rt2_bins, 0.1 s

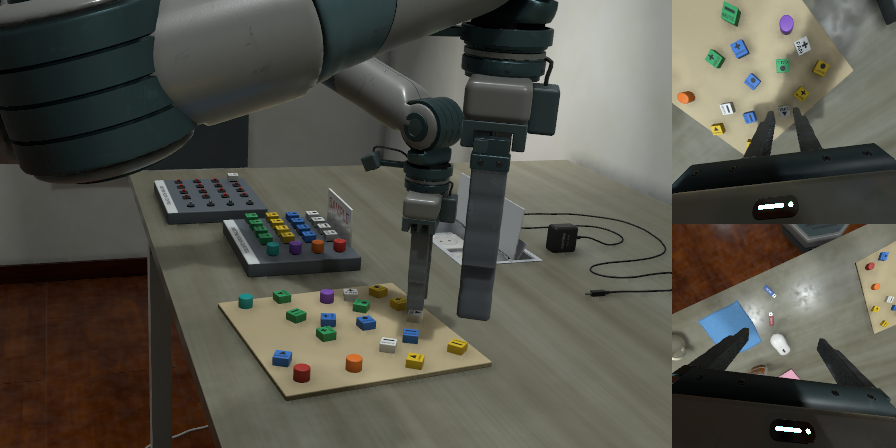R 673 -342 283, 0 0 -100, 29 96 0, 128. L 723 166 47, 0 0 -100, 29 96 0, 34. Base. Camera 491 -1001 534, 9 95 -31, 100 -7 5

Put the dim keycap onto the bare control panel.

0 128 128 128 128 128 128 0 128 128 126 128 128 128 187 128 128 128
